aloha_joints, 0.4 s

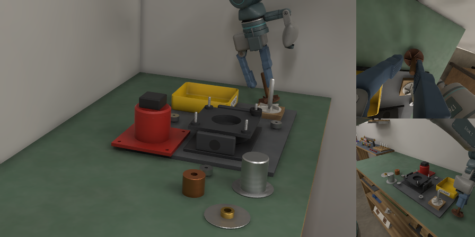R joints 16 61 64 -10 71 -117, 639 -211 62, -30 -9 -95, -91 -27 31, 31. Torso joints 256. Camera 40 1086 488, 53 -77 -36, -82 -58 4
[0.271, 1.067, 1.113, -0.174, 1.233, -2.050, 0.34, 0.256]

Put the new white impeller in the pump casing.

[0.272, 1.057, 1.123, -0.175, 1.233, -2.051, 0.34, 0.256]
